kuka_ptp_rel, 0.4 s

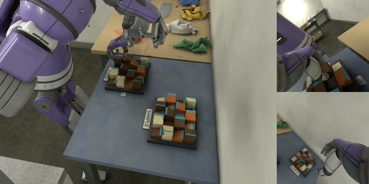R joints 152 86 -97 132 -87 93 -134, 335 -300 410, 1 0 -100, 100 0 1, 51, tips 15 14 124, 24 80 126, 6 80 125, -10 40 66. L joints 93 28 -106 113 -72 87 70, 241 80 82, 0 1 -100, 97 -23 0, 33, tips 15 -22 124, 24 -70 125, 6 -71 125, -10 -43 56. Torso joints 514. Base. Camera 298 -804 730, 3 70 -71, 100 -5 -1

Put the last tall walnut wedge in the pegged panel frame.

R: GRIP(51.0)
L: PTP_REL {A1 -1.02, A2 -0.31, A3 -0.64, A4 -0.78, A5 -1.12, A6 -0.62, A7 -0.43}
L: GRIP(18.0)
